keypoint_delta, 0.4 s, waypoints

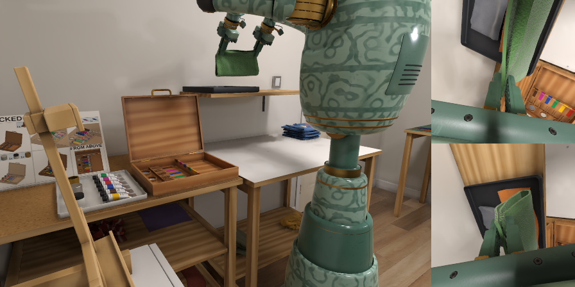R 208 -144 1445, -32 82 48, 45 57 -68, 11. L 26 -139 1321, -32 82 47, 45 57 -69, 8. Base. Camera 397, 0 23 97, 100 0 0

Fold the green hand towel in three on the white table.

R500500500502503498498497504 L500500500497498503502503497 B500500500
